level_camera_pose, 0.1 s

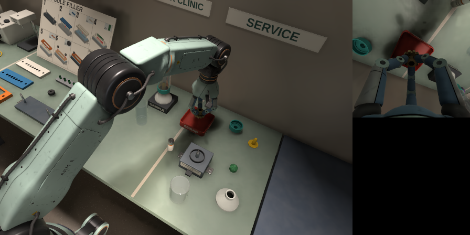R 140 613 589, 0 100 0, -87 0 50, 17, tips 0 -15 146, 14 8 146, -14 9 145. Base. Camera 1526, 6 75 66, 100 -8 0
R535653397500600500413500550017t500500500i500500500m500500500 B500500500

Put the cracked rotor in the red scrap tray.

R535662402500600500413500549002t500510496i489494494m512493494
